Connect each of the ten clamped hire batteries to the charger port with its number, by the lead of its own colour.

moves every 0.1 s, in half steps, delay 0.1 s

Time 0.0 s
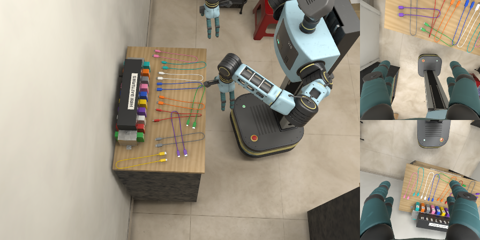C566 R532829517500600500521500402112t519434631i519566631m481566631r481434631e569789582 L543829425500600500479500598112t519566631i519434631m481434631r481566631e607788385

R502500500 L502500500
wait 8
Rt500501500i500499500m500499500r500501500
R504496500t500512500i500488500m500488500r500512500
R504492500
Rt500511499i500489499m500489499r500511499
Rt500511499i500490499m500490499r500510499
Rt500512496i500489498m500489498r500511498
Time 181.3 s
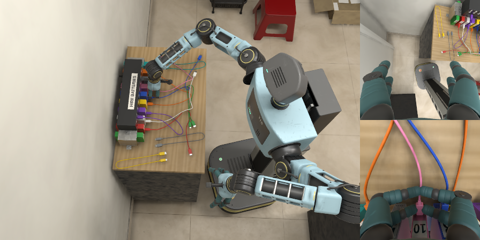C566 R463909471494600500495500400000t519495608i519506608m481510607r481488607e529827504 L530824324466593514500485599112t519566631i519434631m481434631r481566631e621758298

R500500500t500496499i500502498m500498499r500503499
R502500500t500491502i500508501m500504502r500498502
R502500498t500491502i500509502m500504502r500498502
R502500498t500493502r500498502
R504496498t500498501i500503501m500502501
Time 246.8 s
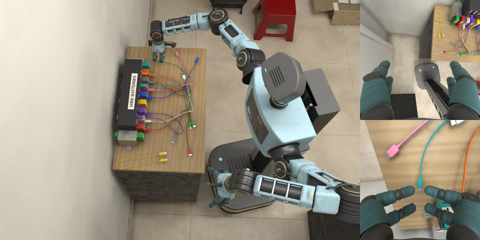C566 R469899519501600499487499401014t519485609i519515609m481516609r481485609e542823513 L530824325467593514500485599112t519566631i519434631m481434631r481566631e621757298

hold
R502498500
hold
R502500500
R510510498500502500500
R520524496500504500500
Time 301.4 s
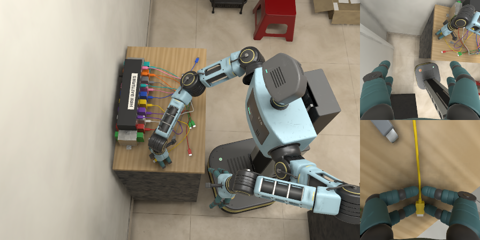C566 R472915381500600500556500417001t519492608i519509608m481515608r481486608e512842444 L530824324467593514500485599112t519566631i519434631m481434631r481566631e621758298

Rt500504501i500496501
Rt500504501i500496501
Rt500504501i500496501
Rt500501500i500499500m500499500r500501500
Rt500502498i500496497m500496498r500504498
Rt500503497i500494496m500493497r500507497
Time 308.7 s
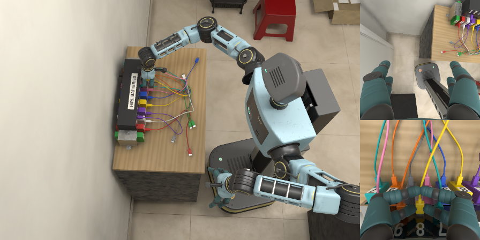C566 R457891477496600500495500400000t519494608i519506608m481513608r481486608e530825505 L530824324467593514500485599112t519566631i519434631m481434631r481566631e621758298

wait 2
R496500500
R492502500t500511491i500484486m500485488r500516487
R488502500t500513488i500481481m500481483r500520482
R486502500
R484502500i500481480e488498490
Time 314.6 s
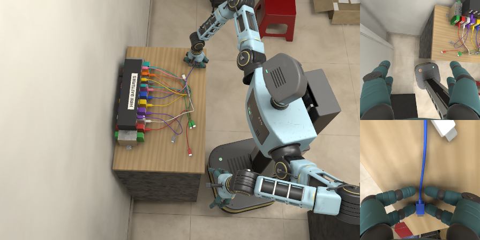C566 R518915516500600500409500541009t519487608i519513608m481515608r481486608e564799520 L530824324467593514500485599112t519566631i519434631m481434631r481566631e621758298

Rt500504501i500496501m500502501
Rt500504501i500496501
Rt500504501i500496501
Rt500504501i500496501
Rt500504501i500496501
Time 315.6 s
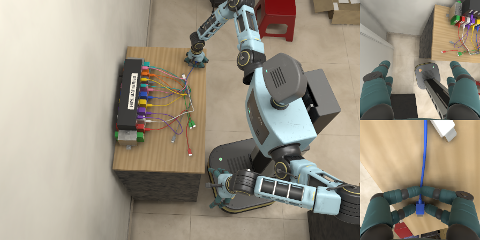C566 R518915516499600500409500541000t519495608i519508608m481514608r481486608e564799520 L530824324467593514500485599112t519566631i519434631m481434631r481566631e621758298

hold
hold
R502500500t500505497i500492495m500493496r500507496
R502492500i500491495
R500480502
R500468500r500507496e522490500
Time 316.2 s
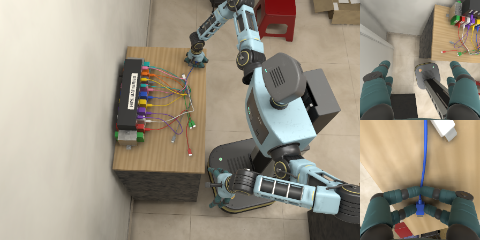C566 R518914516500600500409500541000t519495609i519507608m481514608r481487608e564798520 L530824325467593514500485599112t519566631i519434631m481434631r481566631e621758298

R502464498e520486498
R502470498e516486498
R502480500e508488498
Re504496500
hold
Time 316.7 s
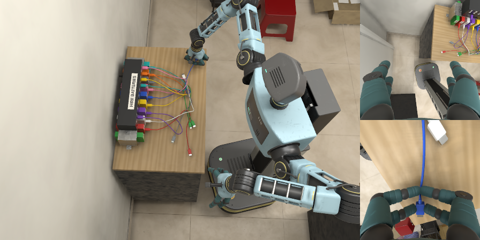C566 R518909516500600500409500541000t519495609i519507609m481514608r481487608e568796520 L530824324467593514500485599112t519566631i519434631m481434631r481566631e621758298

hold
hold
R502484494500496500500
R500466486500492500500
R498438478500484500500
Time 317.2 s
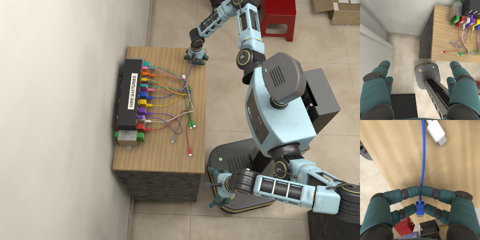C566 R518906516500600500408500539000t519495609i519507609m481514608r481487608e569794520 L530824325467593514500485599112t519566631i519434631m481434631r481566631e621757298

R495416468500474500500
R493398460500464500500
R491392452500458498500
R487396442500452498500
R481406432500448498500
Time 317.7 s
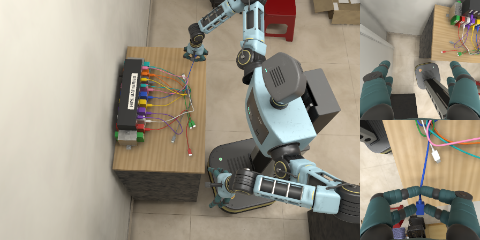C566 R516886507500600501401500514000t519495609i519507609m481514608r481487608e577786517 L530824324467593514500485599112t519566631i519434631m481434631r481566631e621757298

R474422419500444500500
R468436409500440500500e486520508
R464450403500438500500
R462458401500438500500
R462468397500438500500
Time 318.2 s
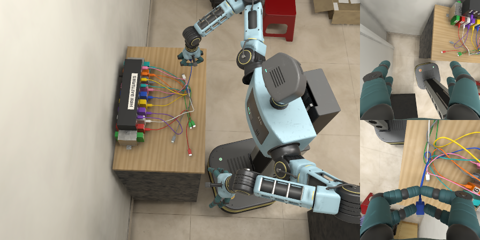C566 R509872488500600502404500471000t519495609i519507609m481514608r481487608e573790519 L530824324467593514500485599112t519566631i519434631m481434631r481566631e621758298

R462480397500438500500
R462510405500436500500
R462538413498436500500
R460550415498438500500
R454546411498438502500
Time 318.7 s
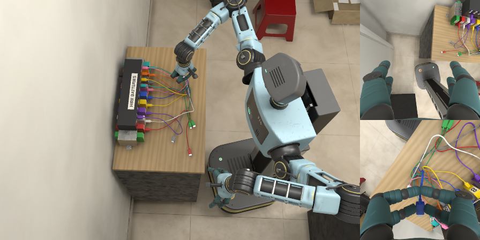C566 R500875468500600501429501430000t519495609i519507609m481514608r481487608e554805519 L530824324467593514500485599112t519566631i519434631m481434631r481566631e621758298

R452536407500440502500
R448528403500440502500
R444522399500444502500
R440522401500446504500
R430522407500448504500
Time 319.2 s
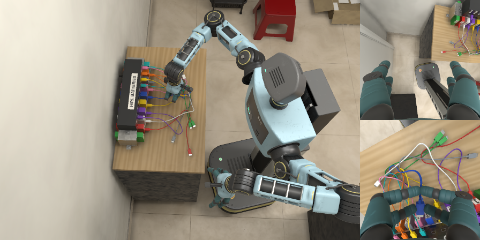C566 R488882447499600501465501406000t519495609i519507609m481514608r481487608e534826508 L530824324467593514500485599112t519566631i519434631m481434631r481566631e621758298

R418524418500452504500e426550419
R403524434500458502500e430532417
R395526452500466502500
R401526468500478502500
R416528480
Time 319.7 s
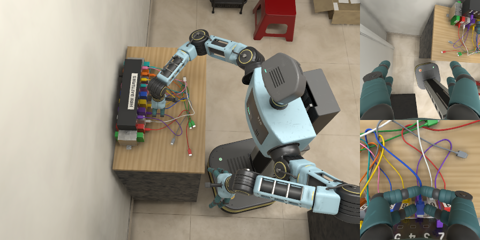C566 R467888434499600501494501400000t519495609i519507609m481514608r481487608e519834490 L530824324467593514500485599112t519566631i519434631m481434631r481566631e621758298

R440526493
R460522499
R478514504
hold
hold
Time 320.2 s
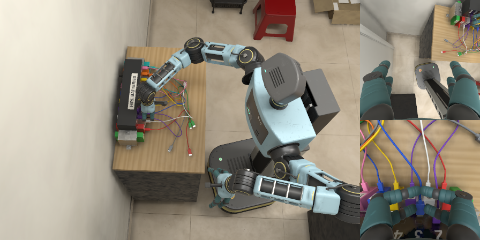C566 R459892432499600501496501400000t519495609i519507609m481514608r481487608e516835484 L530824324467593514500485599112t519566631i519434631m481434631r481566631e621758298

hold
R500498502500500502500
hold
hold
R498496502498500502500t500506496i500490493m500491495r500509495
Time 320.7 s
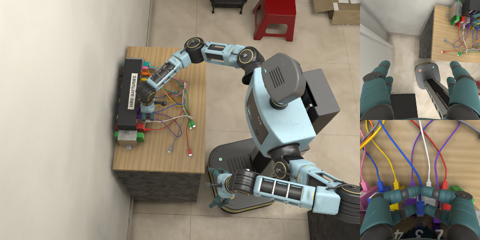C566 R458892433498600501496501400000t519495609i519507609m481514608r481487608e516835484 L530824324467593514500485599112t519566631i519434631m481434631r481566631e621758298

R494494504t500507495i500489492m500490494r500510494
R490494504t500507494i500489491m500490493r500510493
R488496504
R488498502m500490493
R490498500
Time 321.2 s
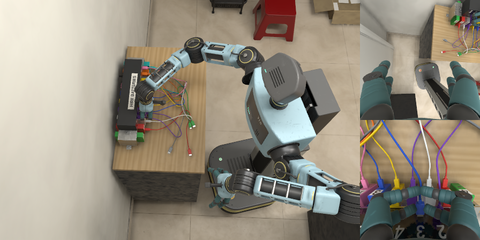C566 R456891433497600500496500400000t519495608i519507608m481513608r481487608e516835484 L530824324467593514500485599112t519566631i519434631m481434631r481566631e621758298

R494498500
R494498500
hold
hold
hold
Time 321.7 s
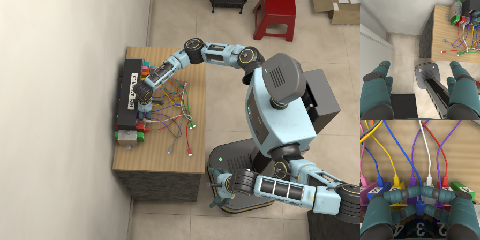C566 R455891433497600500496500400000t519495608i519507608m481513608r481487608e515834483 L530824324467593514500485599112t519566631i519434631m481434631r481566631e621758298

R494500502t500509493i500487489m500487491r500513491
R492502502t500512488i500482482m500482484r500518484
R488502502t500513488i500481481m500481483r500519483
R486502502
R484502502
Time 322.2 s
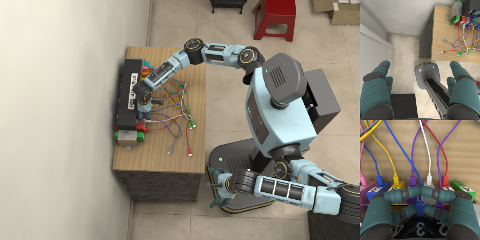C566 R454891433497600500496500400000t519495608i519506608m481513607r481487607e515835482 L530824324467593514500485599112t519566631i519434631m481434631r481566631e621757298

R484502502
hold
hold
R490500502500502500500
hold
hold
